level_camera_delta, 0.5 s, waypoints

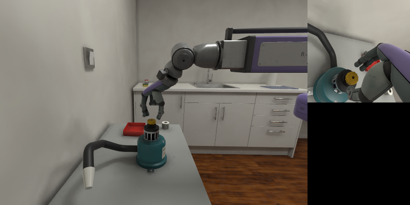R -6 172 526, 2 100 -2, -78 3 63, 45, tips 15 17 122, 24 77 123, 6 76 123, -9 32 78, -19 32 70. Base. Camera 361, 0 23 97, 100 -1 0

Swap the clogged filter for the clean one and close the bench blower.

R500520504497579498491t501510499i499493499m500494498r500499498l501500500 B500500500
